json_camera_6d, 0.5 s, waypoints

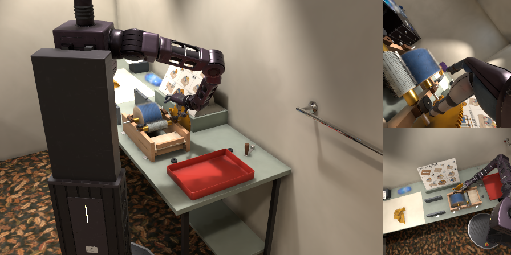R -92 -95 1871, -31 45 84, -67 -73 14, 81, tips 13 -10 103, 19 85 105, 5 90 106, -8 33 56, -18 33 50. Base. Camera 963, 1 -88 -47
{"arm": {"position": [-0.092, -0.095, 1.871], "rotation": [-0.675, 0.514, -0.530, -0.669, -0.729, 0.145], "gripper": 0.081, "thumb": [0.013, -0.010, 0.103], "index": [0.019, 0.085, 0.105], "middle": [0.005, 0.090, 0.106], "ring": [-0.008, 0.033, 0.056], "little": [-0.018, 0.033, 0.050]}, "base": [0.000, 0.000, 0.000]}

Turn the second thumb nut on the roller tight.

{"arm": {"position": [-0.093, -0.079, 1.880], "rotation": [-0.675, 0.514, -0.530, -0.669, -0.729, 0.145], "gripper": 0.081, "thumb": [0.013, -0.011, 0.103], "index": [0.020, 0.089, 0.104], "middle": [0.005, 0.090, 0.106], "ring": [-0.009, 0.033, 0.056], "little": [-0.017, 0.033, 0.050]}, "base": [0.000, 0.000, 0.000]}
